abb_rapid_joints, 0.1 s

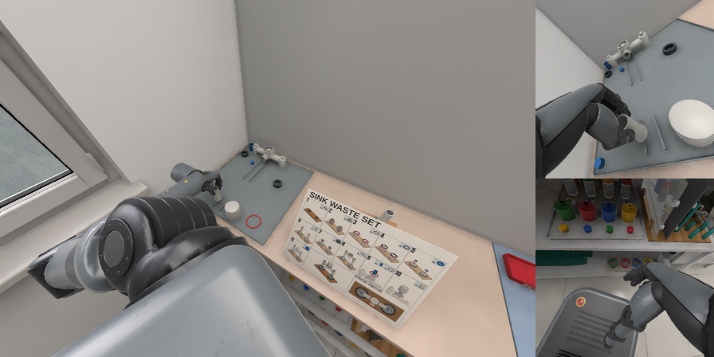R joints -15 13 -32 53 -149 16 -162, 190 -65 584, -37 37 -85, 90 -9 -43, 96, tips 17 -13 122, 29 106 123, 6 107 125, -18 107 121. L joints -49 36 30 107 46 -40 11, 220 654 927, 1 0 -100, -82 -57 -1, 23, tips 17 -26 123, 25 -65 124, 6 -67 125, -13 -41 61. Torso joints 813. Base. Head 54 46. Camera 96 65 1569, 41 56 -72, 81 -59 0
T_ROB_R: MoveAbsJ [-14.7,12.9,-32.4,52.9,-148.9,16.3,-162.0], vmax, fine, tool0;
T_ROB_R: g_MoveTo 96.0;
T_ROB_R: Set_thumb [16.9,-12.7,121.9];
T_ROB_R: Set_index [29.1,106.0,123.5];
T_ROB_R: Set_middle [5.6,107.1,124.6];
T_ROB_R: Set_ring [-18.0,106.9,121.1];
T_ROB_L: MoveAbsJ [-49.0,36.4,29.8,106.6,46.3,-39.9,11.3], vmax, fine, tool0;
T_ROB_L: g_MoveTo 23.2;
T_ROB_L: Set_thumb [16.5,-26.5,123.2];
T_ROB_L: Set_index [25.2,-65.3,124.4];
T_ROB_L: Set_middle [5.6,-67.1,124.7];
T_ROB_L: Set_ring [-13.3,-40.7,61.0];
Set_torso [812.7];
Set_base [0.0,0.0,0.0];
Set_head [54.0,45.8];

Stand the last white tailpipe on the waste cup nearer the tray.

T_ROB_R: MoveAbsJ [-14.7,12.9,-32.4,52.9,-148.8,16.2,-162.0], vmax, fine, tool0;
T_ROB_R: Set_thumb [16.8,-12.7,121.9];
T_ROB_R: Set_index [29.1,105.9,123.5];
T_ROB_R: Set_middle [5.6,107.0,124.6];
T_ROB_R: Set_ring [-18.0,106.8,121.1];
T_ROB_L: MoveAbsJ [-45.6,42.0,26.8,106.7,50.5,-40.7,7.0], vmax, fine, tool0;
T_ROB_L: g_MoveTo 8.6;
T_ROB_L: Set_thumb [18.9,-50.9,115.2];
T_ROB_L: Set_index [24.3,-54.2,121.3];
T_ROB_L: Set_middle [5.6,-52.5,118.8];
T_ROB_L: Set_ring [-13.2,-40.7,59.4];
Set_head [53.9,45.8];
